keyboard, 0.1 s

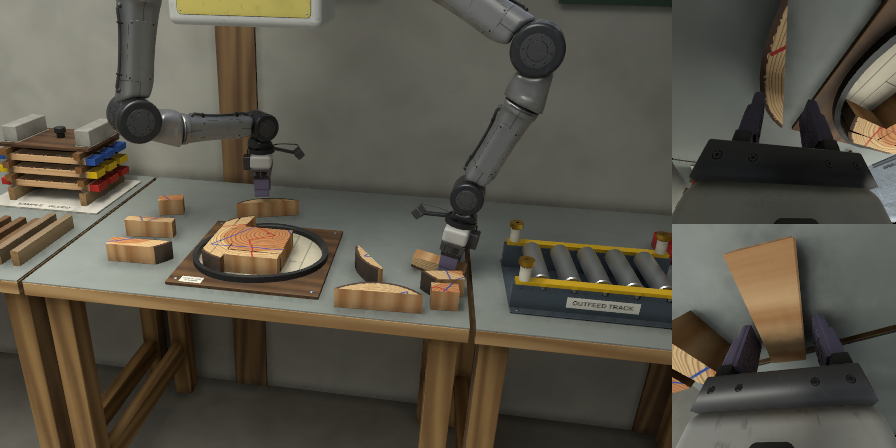R 271 631 1223, -13 99 4, 35 1 94, 65. L -188 569 1524, 0 100 -1, 4 -1 -100, 45. Base. Camera 1454, 1 40 92, 100 -2 0

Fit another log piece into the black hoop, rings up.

R> x29 L> x14
